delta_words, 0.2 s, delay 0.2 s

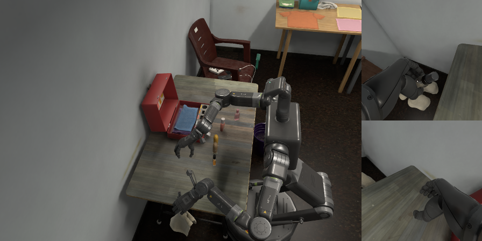R -29 1367 1078, -5 98 -20, -100 -6 -5, 54, tips 15 13 124, 21 81 126, 4 81 125, -12 81 122, -28 83 109. L -60 1402 786, -17 93 31, 83 -3 56, 25, tips 0 -27 122, 21 -64 125, 5 -72 127, -12 -73 122, -27 -64 109. Base. Camera 2257, -3 71 71, 100 4 0

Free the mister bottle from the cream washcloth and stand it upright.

R right 1 up 7 away 14 cw 2 tipright 1 close 1t500500500i500500500m500500500r500500500l500500500 L right 6 down 15 away 14 tipnear 12 cw 6 close 15t514461484i499520492m500517494r500504499l500499500
